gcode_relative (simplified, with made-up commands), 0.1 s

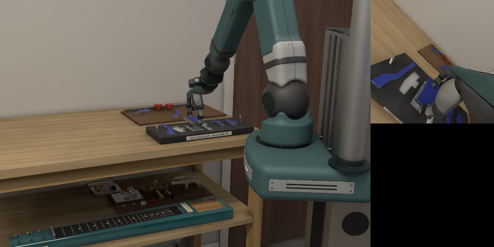R 303 -389 59, 1 -1 -100, 50 -87 1, 35, tips 15 13 124, 15 80 125, 6 45 62. Base. Camera 230 1139 454, 7 -96 -26, -100 -7 1

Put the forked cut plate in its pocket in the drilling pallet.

G91 G1 X0.2 Y-0.1 Z-0.8 A0.0 B0.0 C0.0 S19.4
